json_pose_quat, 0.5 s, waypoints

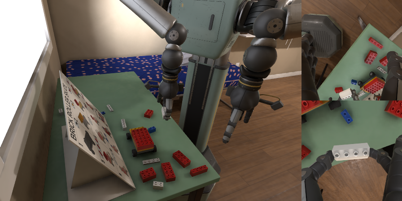R 374 31 111, -3 -3 -100, -75 -66 4, 57, tips 0 -39 145, 23 84 143, 0 36 146, -23 78 145. L 378 298 172, 0 0 -100, 100 -1 0, 126, tips 0 76 145, 23 -74 147, 0 -74 147, -23 -74 147. Base. Camera 927 355 530, -70 -51 -50, -62 79 5
{"right": {"position": [0.374, 0.031, 0.111], "rotation": [0.019, 0.910, -0.414, -0.008], "gripper": 0.057, "thumb": [0.000, -0.039, 0.145], "index": [0.023, 0.084, 0.143], "middle": [0.000, 0.036, 0.146], "ring": [-0.023, 0.078, 0.145]}, "left": {"position": [0.378, 0.298, 0.172], "rotation": [0.000, -0.709, -0.705, 0.003], "gripper": 0.126, "thumb": [0.000, 0.076, 0.145], "index": [0.023, -0.074, 0.147], "middle": [0.000, -0.074, 0.147], "ring": [-0.023, -0.074, 0.147]}, "base": [0.000, 0.000, 0.000]}

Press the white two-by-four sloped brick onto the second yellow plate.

{"right": {"position": [0.398, 0.016, 0.112], "rotation": [0.018, 0.972, -0.234, -0.003], "gripper": 0.042, "thumb": [0.000, -0.013, 0.139], "index": [0.023, 0.089, 0.140], "middle": [0.000, -0.003, 0.133], "ring": [-0.023, 0.077, 0.145]}}
